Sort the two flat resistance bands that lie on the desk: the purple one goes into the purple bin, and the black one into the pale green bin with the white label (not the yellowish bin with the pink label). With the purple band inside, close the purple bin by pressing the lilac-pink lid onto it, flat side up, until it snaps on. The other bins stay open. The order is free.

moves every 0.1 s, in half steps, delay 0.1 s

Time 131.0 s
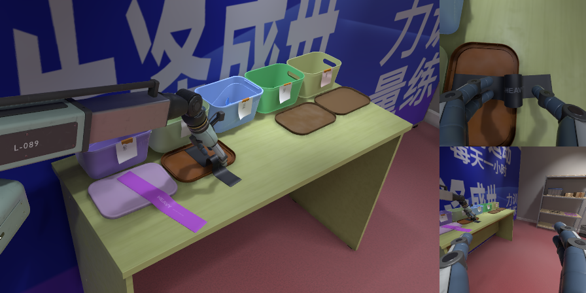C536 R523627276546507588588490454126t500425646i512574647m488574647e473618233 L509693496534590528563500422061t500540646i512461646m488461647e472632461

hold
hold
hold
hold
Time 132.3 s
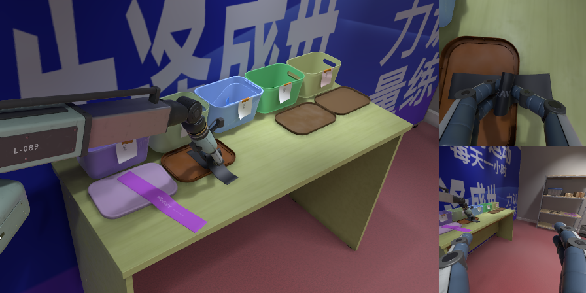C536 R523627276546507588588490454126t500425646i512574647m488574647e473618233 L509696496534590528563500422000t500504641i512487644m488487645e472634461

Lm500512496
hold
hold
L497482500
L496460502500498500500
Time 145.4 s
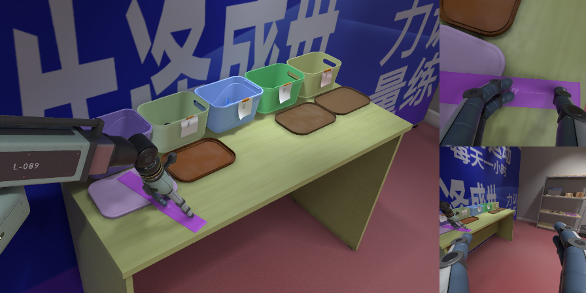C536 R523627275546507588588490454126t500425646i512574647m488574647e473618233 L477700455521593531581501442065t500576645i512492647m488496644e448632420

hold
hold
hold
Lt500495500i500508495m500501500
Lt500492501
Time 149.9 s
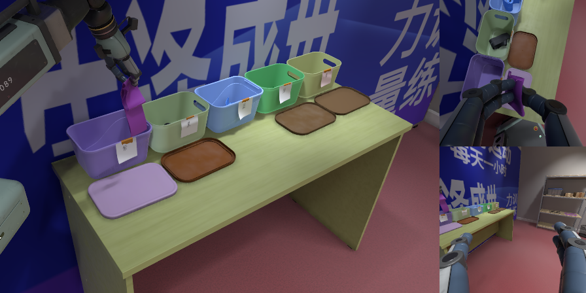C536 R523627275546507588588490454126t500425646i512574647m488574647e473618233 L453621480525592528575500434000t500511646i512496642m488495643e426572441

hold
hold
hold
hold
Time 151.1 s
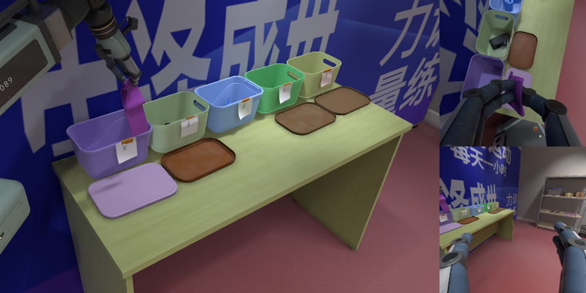C536 R523627275546507588588490454126t500425646i512574647m488574647e473618233 L453621480525592528575500434000t500511646i512496642m488495643e426572441

hold
L488496508
L473494519
L448490540
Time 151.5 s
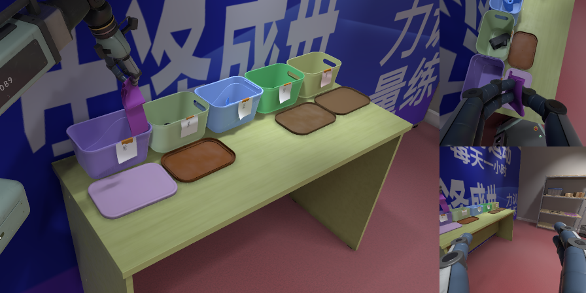C536 R523627275546507588588490454126t500425646i512574647m488574647e473618233 L452621480525592528575500434000t500511646i512496642m488495643e426572441

L429488558
L407486574501500498500
L399488580
L402510577503500500500
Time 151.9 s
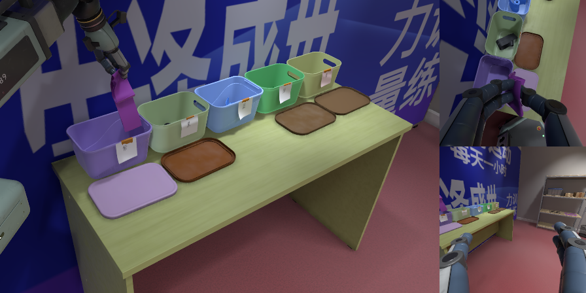C536 R523627275546507588588490454126t500425646i512574647m488574647e473618233 L441619489526592528575499433000t500511646i512496642m488495643e416570450

L415538567
L440572547
L467596527
L485610511
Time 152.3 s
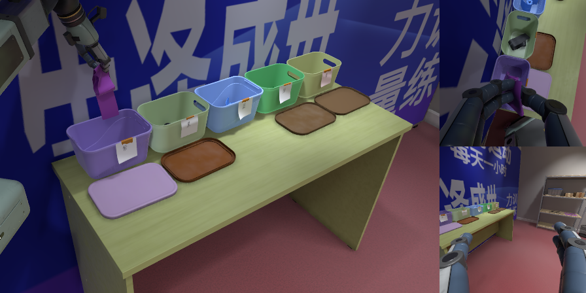C536 R523627275546507588588490454126t500425646i512574647m488574647e473618233 L429626499526592529574500433000t500511646i512496642m488495643e408576458

R501500498 L499618504
L502620504
L506622505
L508622509
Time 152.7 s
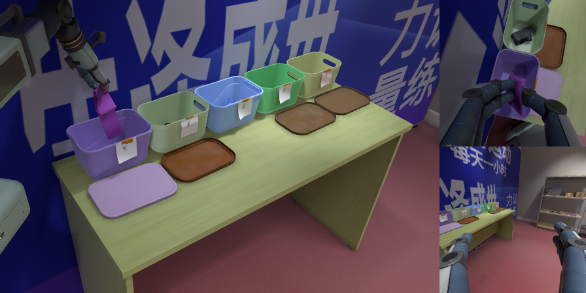C536 R523627275546507588588490454126t500425646i512574647m488574647e473618232 L428641500526592529575500433000t500511646i512496642m488495643e408587458

L509624510
L509624510501500498500
L511624509
L511622509
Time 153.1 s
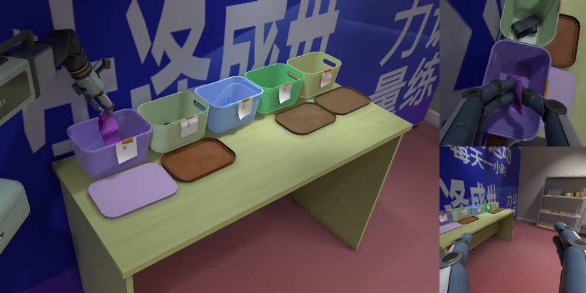C536 R523627275546507588588490454126t500425646i512574647m488574647e473618232 L429661502526592529575500433000t500511646i512496642m488495643e409603460

L511616509
L508598509
L505574507
L503546503
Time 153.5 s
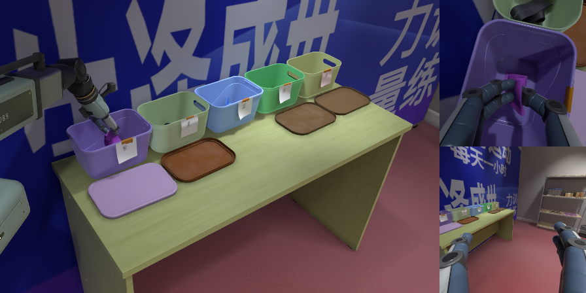C536 R523627275546507588588490454126t500425646i512574647m488574647e473618232 L431680504527592530575500433000t500511646i512496642m488495643e410620462

hold
hold
hold
L500498500
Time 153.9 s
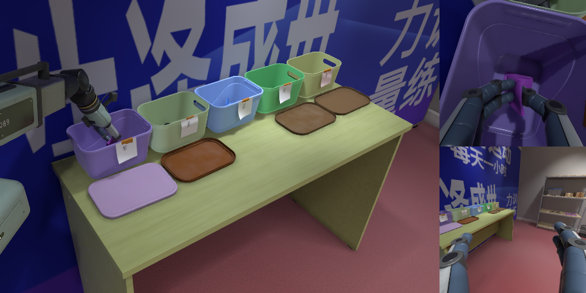C536 R523627275546507588588490454126t500425646i512574647m488574647e473618232 L431685504527592530575500433000t500511646i512496642m488495643e410622462

hold
Lt500502499i500490504m500490503
Lt500516500i500485504
Li500485503
Lt500517500i500486501
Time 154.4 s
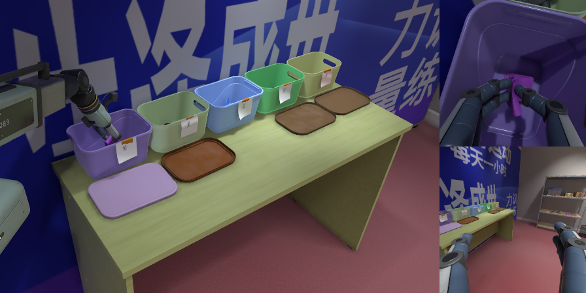C536 R523627275546507588588490454126t500425646i512574647m488574647e473618232 L431685504527592530575500433014t500518645i512486646m488488646e410622462

Lt500508500i500486501
Lt500504500i500489500
hold
hold
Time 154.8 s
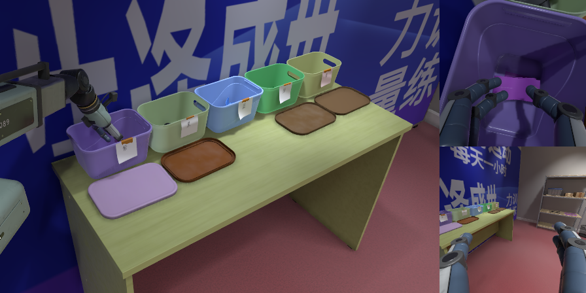C536 R523627275546507588588490454126t500425646i512574647m488574647e473618232 L431685504527592530575500433034t500530645i512471647m488486646e410622462

Li500498500
hold
hold
hold
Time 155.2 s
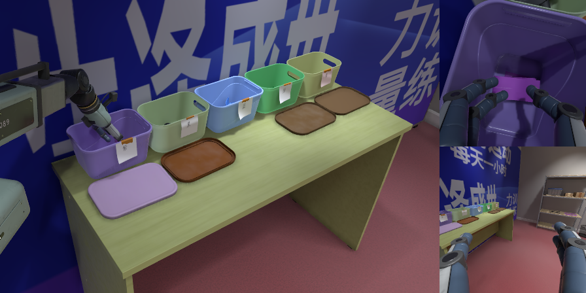C536 R523627275546507588588490454126t500425646i512574647m488574647e473618232 L431685504527592530575500433036t500530645i512469646m488486646e410622462

hold
hold
hold
hold
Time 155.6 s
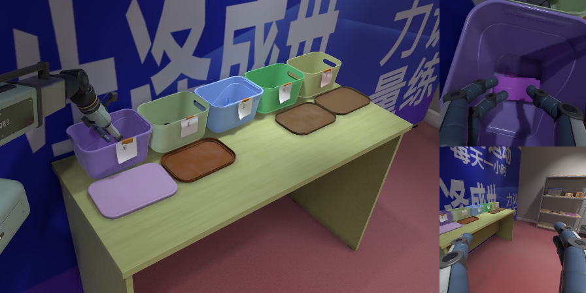C536 R523627275546507588588490454126t500425646i512574647m488574647e473618232 L431685504527592530575500433036t500530645i512469646m488486646e410622462

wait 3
L497482495499504502500t500497500i500503500m500492500
L492464488496506505500t500495500i500505500
L482440472492512509500
L472426453490516512500t500495500i500505500
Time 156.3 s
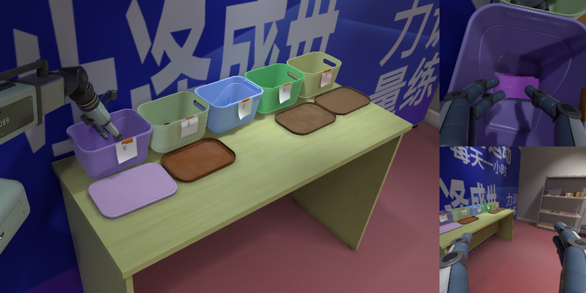C536 R523627275546507588588490454126t500425646i512574647m488574647e473618232 L430681503526593528573500431033t500526645i512473646m488479646e410619462

L458436431486520514500i500504500
L448458415486522514500t500499500i500501500
L447480414487520513500t500496499i500503500m500504500
L450492422488516511500t500499500m500500501
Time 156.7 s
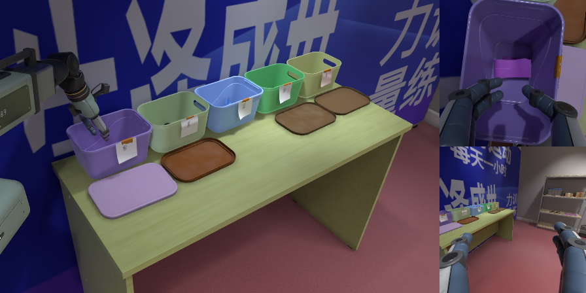C536 R523627275546507588588490454126t500425646i512574647m488574647e473618232 L423673492521596519565501424029t500523645i512476646m488478646e406611456

L457496439t500496499m500502500
L464498452t500501500m500499500
L472500461m500499500
L477498468t500502501
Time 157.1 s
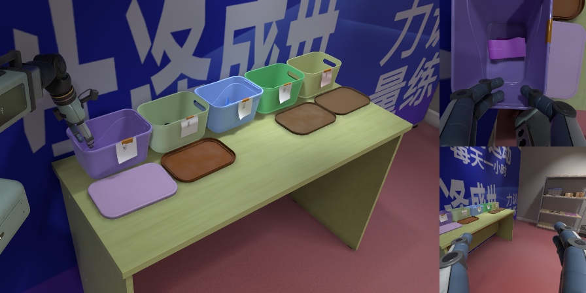C536 R523627275546507588588490454126t500425646i512574647m488574647e473618232 L417673483519597515562500421026t500522645i512478646m488479646e402610449

L488492480
L499482492
L509468505
L517460511
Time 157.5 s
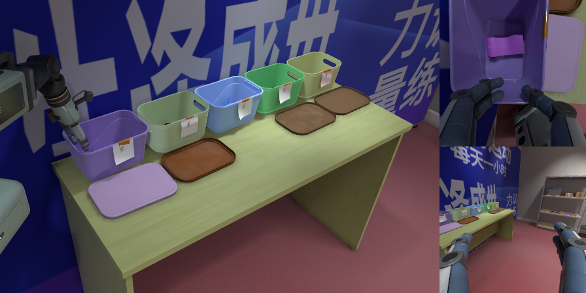C536 R523627275546507588588490454126t500425646i512574647m488574647e473618232 L416671481519597515562500421028t500523646i512478646m488478647e401608447

L518458515
L517464511
hold
L506486502
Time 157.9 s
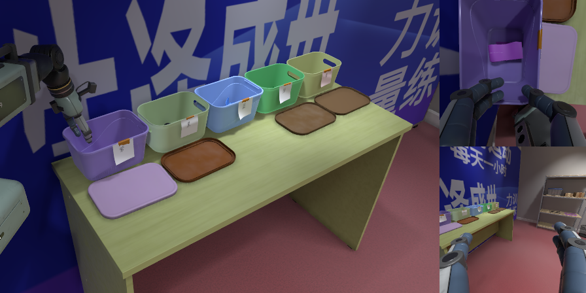C536 R523627275546507588588490454126t500425646i512574647m488574647e473618232 L418666483519597515562500421028t500523646i512478646m488478647e403604449

hold
hold
hold
L514492493t500506500i500494500m500494500
L530484486t500518500i500482500m500482500
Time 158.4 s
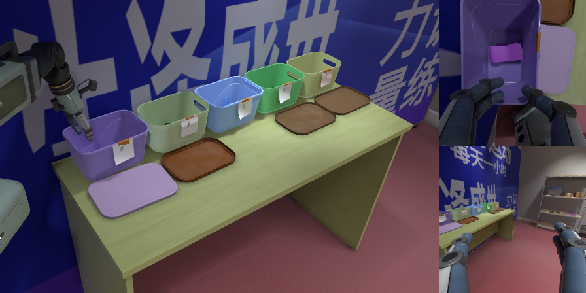C536 R523627275546507588588490454126t500425646i512574647m488574647e473618232 L418665483519597515562500421028t500523646i512478646m488478647e403603449

L559480476502502501500t500525500i500475500m500475500
L588480469
L613490461503504500500
L628500456
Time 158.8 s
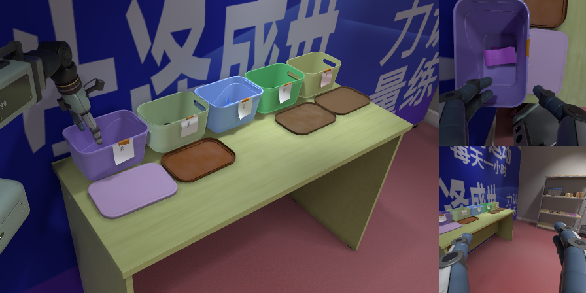C536 R523627275546507588588490454126t500425646i512574647m488574647e473618232 L427663480519597515561501421074t500546646i512455647m488455647e412601445

L636508449
L635514444501502498500m500499500
L631526437501504498500
L617542434
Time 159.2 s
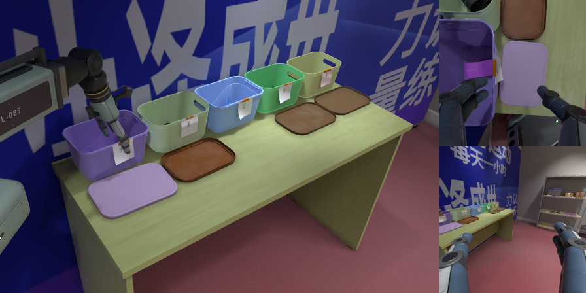C536 R523627275546507588588490454126t500425646i512574647m488574647e473618232 L448664472519597516560501420079t500548646i512453646m488453647e427603439

L595570436501504498500
L568596440501504498500
L542612446501504498500
L521616453
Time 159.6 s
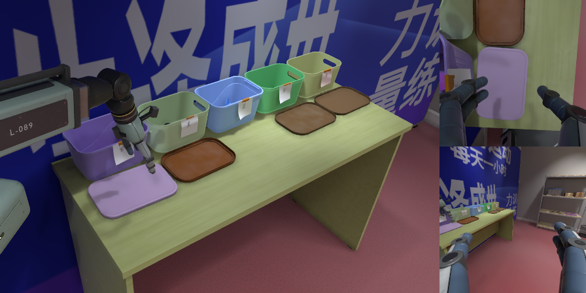C536 R523627275546507588588490454126t500425646i512574647m488574647e473618232 L462675462519597516559502419079t500549646i512453646m488453647e436613431

L509600464
L503576474501502498500
L503546484
L501524493
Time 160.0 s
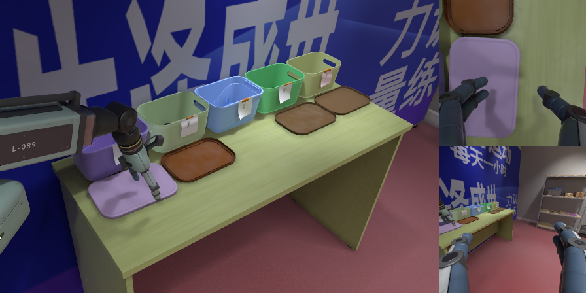C536 R523627275546507588588490454126t500425646i512574647m488574647e473618232 L464689457520597516558502418079t500549646i512453646m488453647e437622428

hold
hold
hold
hold
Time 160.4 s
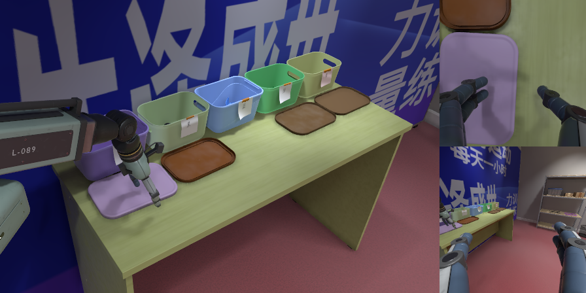C536 R523627275546507588588490454126t500425646i512574647m488574647e473618232 L464692456520596517557502418079t500549646i512453646m488453647e437625427

Lt500501500i500499500m500499500
Lt500509500i500491500m500491500
Lt500528496i500474497m500473497
Lt500542488i500456489m500458490
Lt500543481i500456483m500458484
Lt500528484i500472486m500471485
